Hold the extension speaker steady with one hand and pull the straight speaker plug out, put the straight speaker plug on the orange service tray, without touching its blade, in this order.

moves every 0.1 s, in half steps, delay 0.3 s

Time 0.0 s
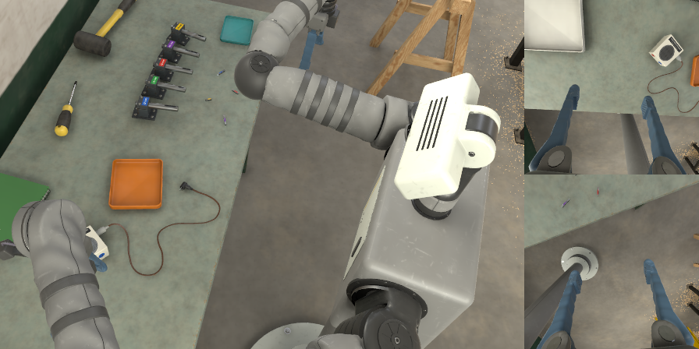C553 R555739525500600500534500594124e516692453 L441738345500600500528500596124e485683275

hold
Re501508503
Re499522506
R500500500500500500460e500534509 L500500500500500500478
R479490493494506499460e500510500 L499502502
R445472484487516499460 L499506506501502503500
R410458473479526500460 L499510511503504504500
R387456470478536502460 L499514515505506507500
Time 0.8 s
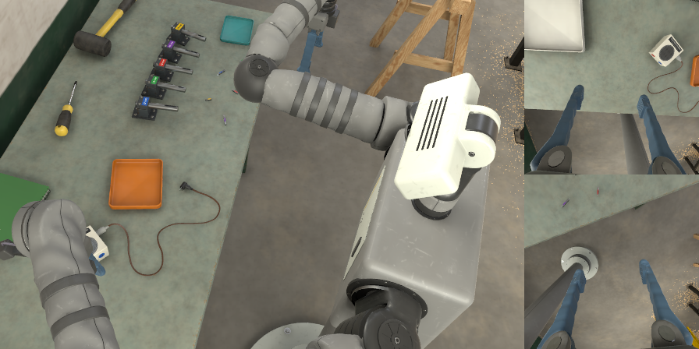C553 R555739524500600499535501594084e516696454 L441738345500600500528500596102e485683275

R375468470482542504500 L498516517505508507500
R367482472492544507500e493494467 L497518519506508510500
R363500475502544513500 L496522523506508510500
R363518479513540514500 L496524523508508511500
R366534481524534518500 L497526526508510511500
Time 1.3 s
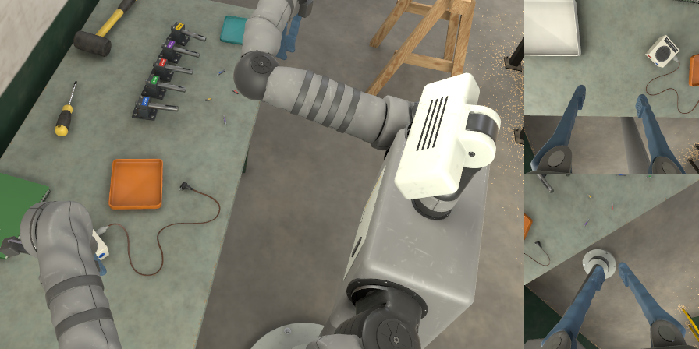C553 R531732518497599487557513581029e516689448 L441741348495600503532499595102e485685274

R369548481533526518500 L494524527508510511500
R376556473540514519500 L496526528509512512500
R382562462542502519500 L495526529508512514500
R389560444543490517500e559700459 L497528530508512514500
R396554424541480516500e571682466 L497528530508510514500
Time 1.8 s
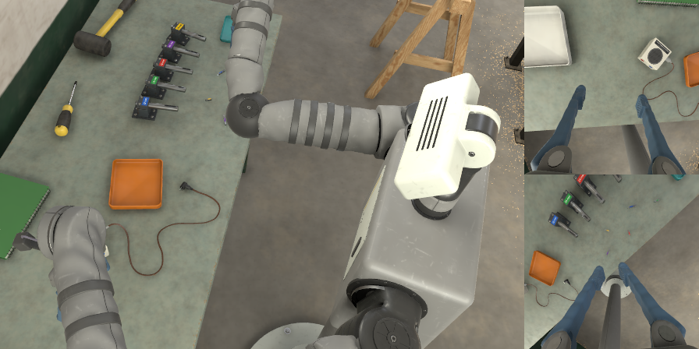C553 R503738514485599507574506567029e514715437 L440746353488599509539497592102e485690273

R402544408539472512500e578656474 L497528530509510512500
R409536395535468510500e579630489 L495528529508512514500
R415532389530464507500e570604493 L495530529508512514500
R417528386528460506500e563582498 L497530530510512515500
R418526387525458505500e553564507 L497528530510512515500
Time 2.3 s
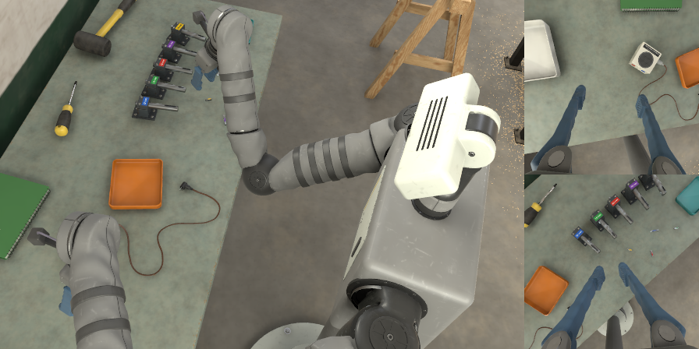C553 R483748501475591533568492573029e525747431 L439752359480597515546496589102e484694273

R419526385522454505500e545550513 L497528530510512515500
R418528387517452502500e535536528 L497530530508512514500
R418528387514452503500e524524522 L497528530509512512500
R418532387511450501500e513514505 L497528530509512512500
R418534387507450499500e506506485 L497528530509512512500
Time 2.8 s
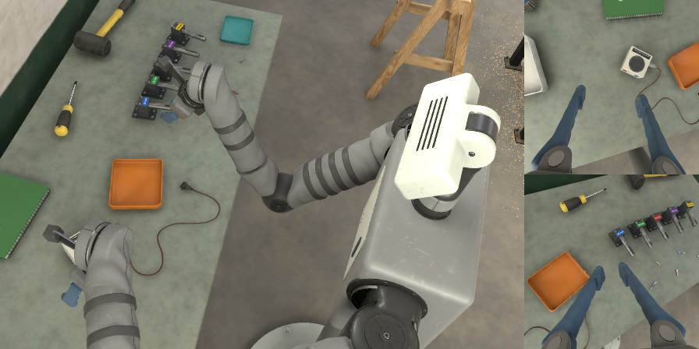C553 R463754474460582541542476588029e539766431 L438759367471593524555496583102e485702272

R419534385504448497500e498498492 L497528530508510514500
R422536384502450496500e492492502 L495528529508510514500
R428536385498450495500e488488514 L498526529508510514500
R437538386498450492500e484484500 L499526527508512514500
R446538390497450489500e481480485 L499526527509512512500
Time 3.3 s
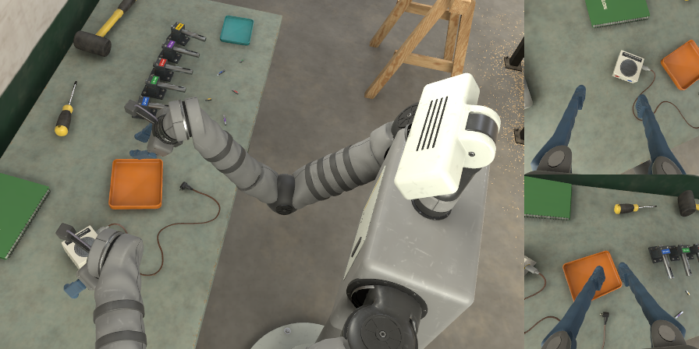C553 R446761450449581530509471595029e540766432 L437765373465588532562496578102e485708272

R458536395496450486500e480478473 L497524526509510512500
R470532401496452486500e479476477 L496522523509510512500
R480528407495454484500 L498520524508510511500
R492524418497454480500 L500518521508508511500
R502522426498456478500 L501518519506508510500
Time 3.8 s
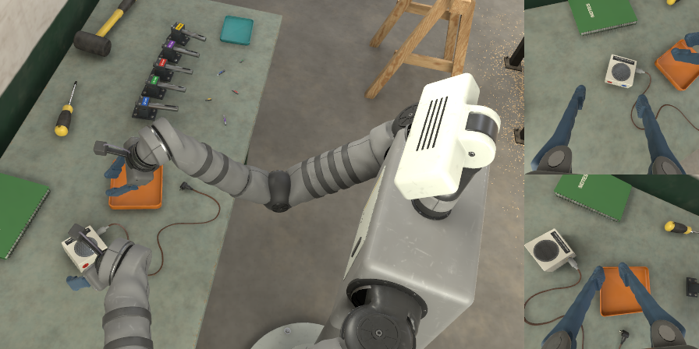C553 R435770427450586510473473592029e535762429 L437771379460582541569498573102e485713272

R509520439499456477500 L500514516505506507500
R515516449499458477500 L499512513505506507500
R512510466501466482500 L499508511
Re486482513
R504502493500492496500
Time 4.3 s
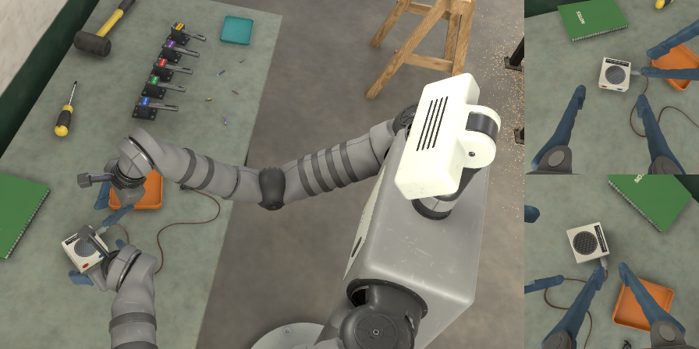C553 R435775412464593495441481578029e530755427 L436774383457578546573500569102e486717272

hold
hold
hold
R492522502 L485526515500502500500
R483544502500502500500 L472548530
R478558502 L464562540
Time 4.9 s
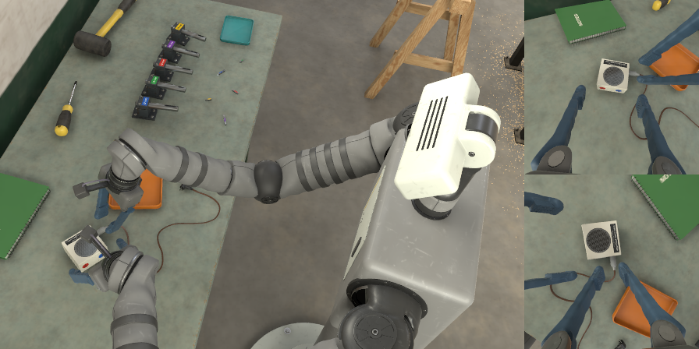C553 R436775409469595493433484573029e528752429 L436775384456577547573500568102e486718272

R481554501 L466556536500500500460
R488540498e505506491 L477540526500500500460
R491528500e503504504 L485526515500500500460
hold
hold
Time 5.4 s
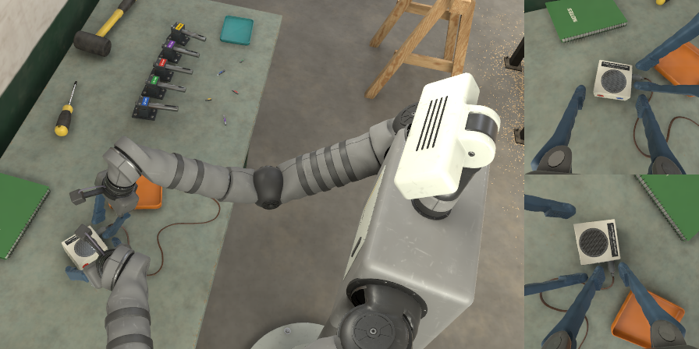C553 R433783410470595493434485573029e529753425 L431783389457577548574500567102e484723279

L497500501500500500472
R500500500500500500471
hold
hold
hold
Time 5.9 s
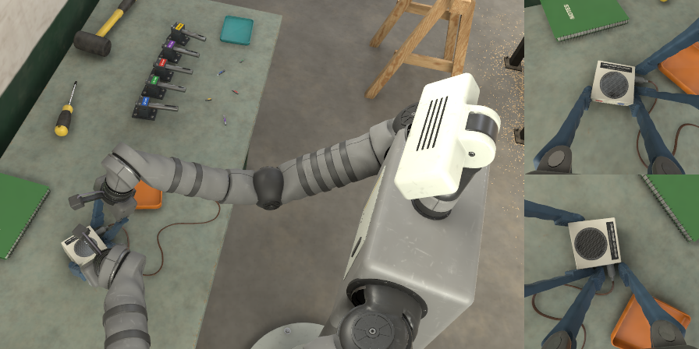C553 R432787410470595493434484573029e529754426 L429787391457577547574500567074e483725282

R500502500
L500500500
hold
hold
R505500503
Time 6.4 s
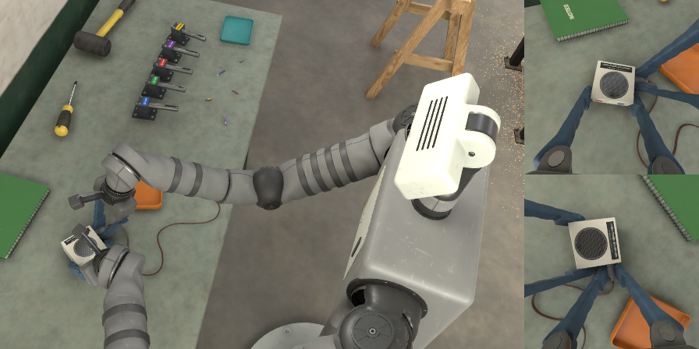C553 R432787410469595493434484573012e529754426 L429787391457577547574500567074e483725282

R510500508
R517500514
R521500520
R526494523
R526486523
R518486517
hold
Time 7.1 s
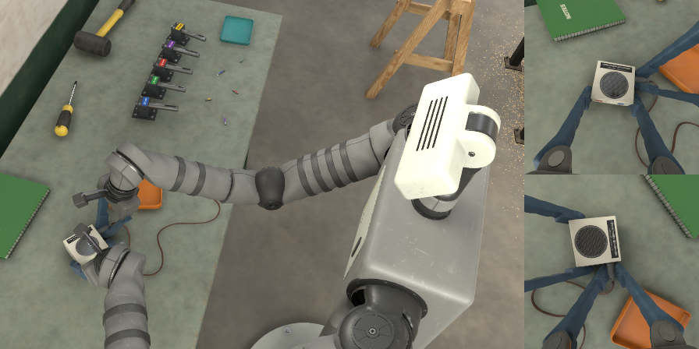C553 R435787412469595493434484573012e532757428 L429787391457577548575500567074e483725282

hold
hold
hold
R504484518496506498500 L500500500502500501528
R508470539496512495500
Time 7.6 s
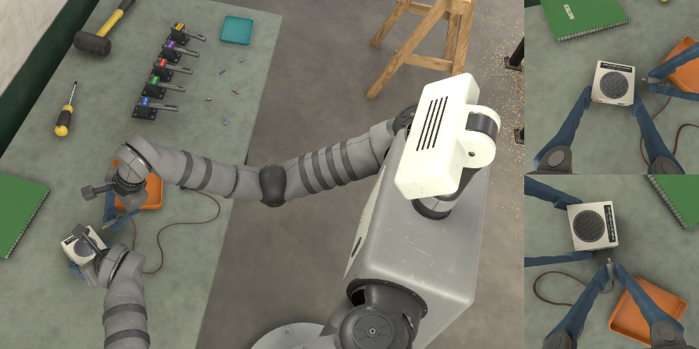C553 R437785415470595493434484573012e532758431 L429787391457577547574500567074e483725282

R516458562495520493500e491482554
R521458573494524490500e490480563 L500500500500500500500
R525472582492528489500e496484566
R528488586492530486500e503490561
R531512585492530486500e510500553
R531532581493530487500e515510543 L503498499
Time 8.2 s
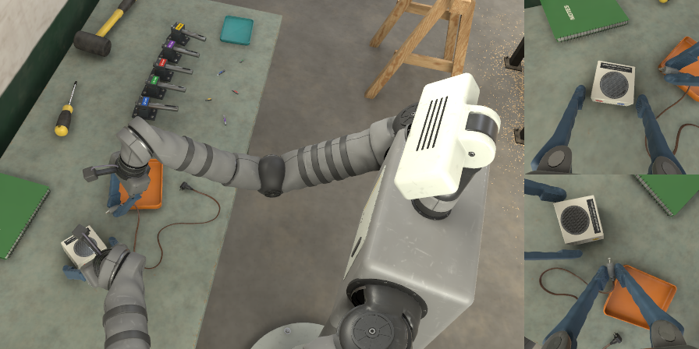C553 R440778425473596494443489581012e531755441 L429787391457576548574500567103e483725282

R529546568495526488500 L506490494
R524550552497520489500 L511478488
R515542531499512493500 L520458477
R506528515 L529442468
R503516504 L536428460
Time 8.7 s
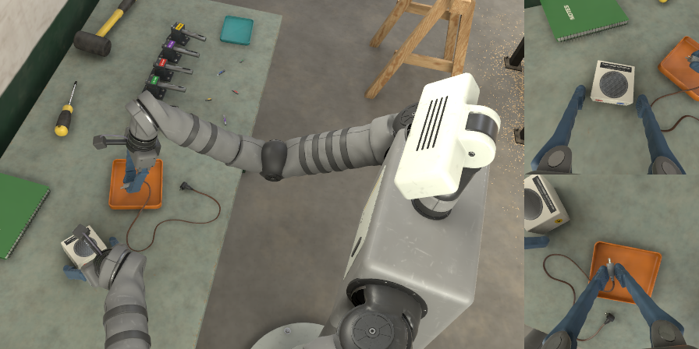C553 R447783442480598493461499592012e534757449 L430786391457576548574500567103e484724280

L539424458
L536428460
L530440466
L519462478
hold
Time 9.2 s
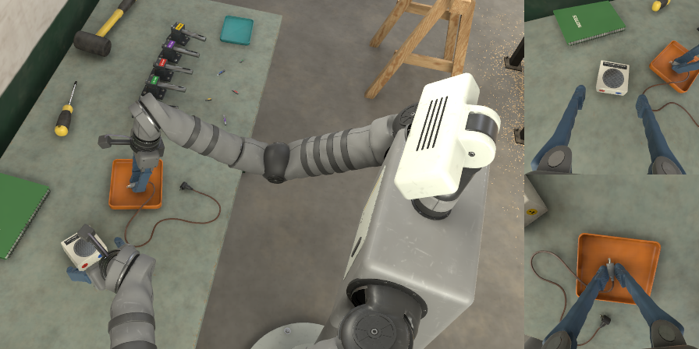C553 R448788445482598493464500593012e536759449 L437772383456576548574500567103e487717271

hold
hold
R500500500500500500516 L500500500
hold
hold
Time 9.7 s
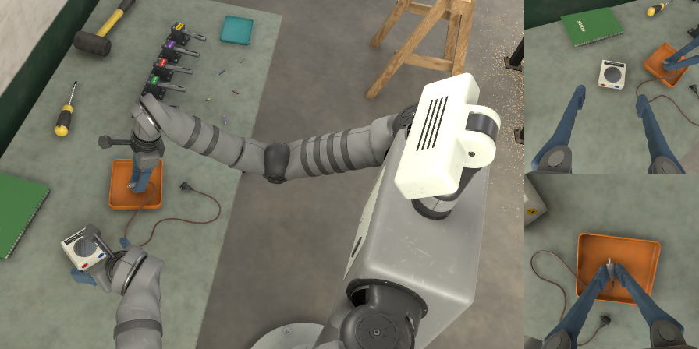C553 R448788445482598494464500593012e536759449 L440766380457576548574500567103e488714268

hold
hold
hold
R500498500
R504482502499500502500
R511460504498500504500
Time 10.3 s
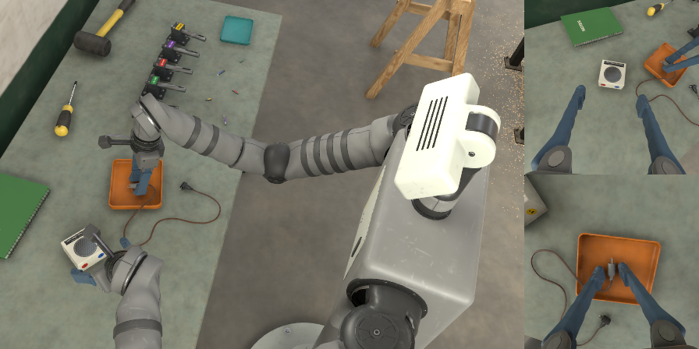C553 R448788445482598494464500593028e536759449 L440766380457576548574500567103e488714268

R520428509494500511500
R526406510494500515532e514494558
R526402510492500518500e517494557
R525412509492500518500e515494547
R515442506493500512500e510498528
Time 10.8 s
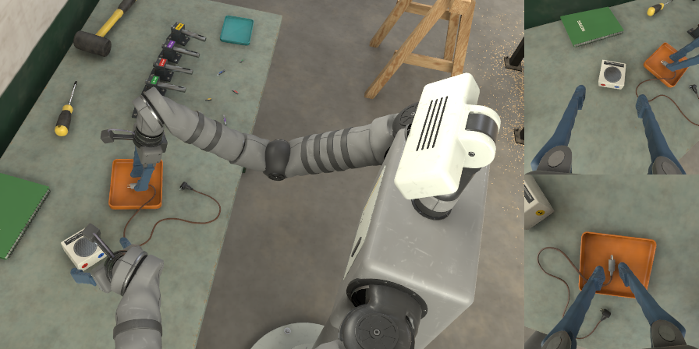C553 R450780446478597492464500593028e537759454 L440766380457576548574500567103e488714268

R508472502496500507500e506498515
R502492501e502500505
hold
hold
hold
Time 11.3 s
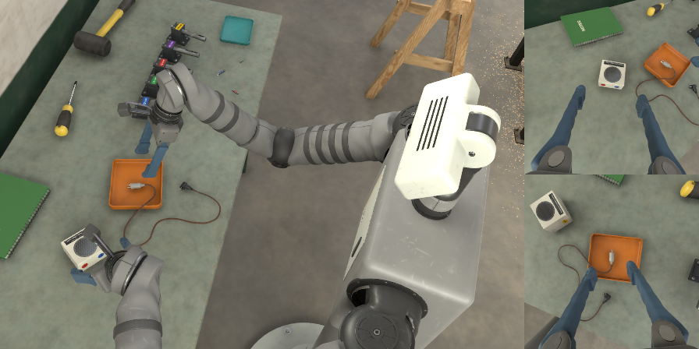C553 R454766447468594488465500594060e539758461 L440766380457576548574500567103e488714268

R500500500
hold
hold
hold
hold
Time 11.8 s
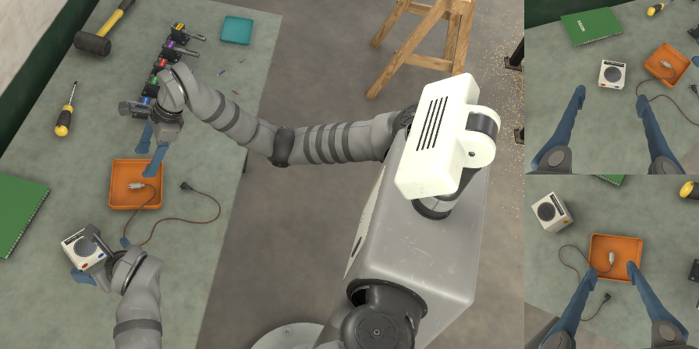C553 R454766447468594488465500594060e539758461 L440766380457576548574500567103e488714268

hold
hold
hold
hold
hold
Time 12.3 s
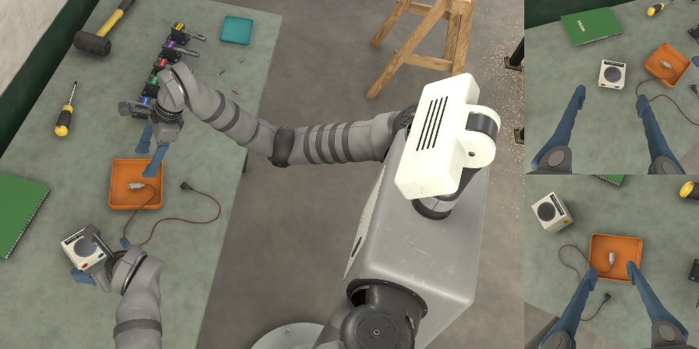C553 R454766447468594488465500594060e539758461 L440766380457576548574500567103e488714268

done
